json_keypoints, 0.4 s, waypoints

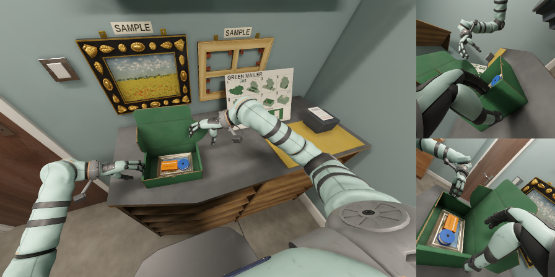R 447 -121 174, 10 25 -96, 53 81 26, 76, tips 12 -5 104, 17 84 105, 3 84 105. L 437 149 70, 6 -47 -88, -8 88 -48, 45, tips 13 -11 105, 18 -67 106, 3 -70 106. Base. Head -18 44. Camera 102 -26 566, 64 -22 -74, -31 -95 2
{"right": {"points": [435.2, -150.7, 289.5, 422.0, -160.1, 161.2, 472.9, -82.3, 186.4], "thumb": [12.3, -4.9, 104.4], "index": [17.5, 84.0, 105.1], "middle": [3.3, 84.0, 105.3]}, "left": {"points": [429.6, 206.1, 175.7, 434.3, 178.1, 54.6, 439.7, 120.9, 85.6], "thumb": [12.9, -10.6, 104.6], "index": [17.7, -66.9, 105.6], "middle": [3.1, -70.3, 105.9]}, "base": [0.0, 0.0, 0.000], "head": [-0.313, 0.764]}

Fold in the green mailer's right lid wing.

{"right": {"points": [470.8, -207.7, 305.0, 477.2, -201.5, 176.0, 476.0, -114.0, 216.1], "thumb": [12.3, -4.8, 104.5], "index": [17.4, 83.9, 105.1], "middle": [3.3, 84.2, 105.3]}, "left": {"points": [432.1, 200.9, 163.1, 434.9, 171.2, 44.2, 439.4, 126.6, 65.8], "thumb": [12.8, -11.4, 104.6], "index": [17.7, -61.5, 105.3], "middle": [3.1, -53.2, 104.8]}, "base": [-0.1, 0.1, 0.000]}
